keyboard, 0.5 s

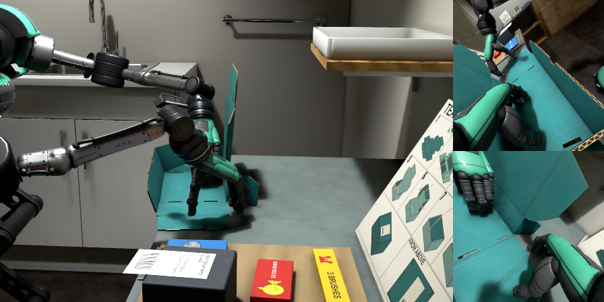R -24 419 1115, -8 99 10, 86 2 51, 82, tips 15 -1 125, 21 95 125, 4 96 125, -13 96 122, -27 94 107. L -69 427 1348, 1 100 0, -9 0 100, 70, tips 15 -4 124, 21 -88 126, 4 -90 125, -13 -90 121, -27 -91 109. Base. Camera 1245, 0 26 97, 100 -1 0

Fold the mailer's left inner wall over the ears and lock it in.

R> a67 r66 w19 k2 e11 j4 L> z9 index 0 -1 -1
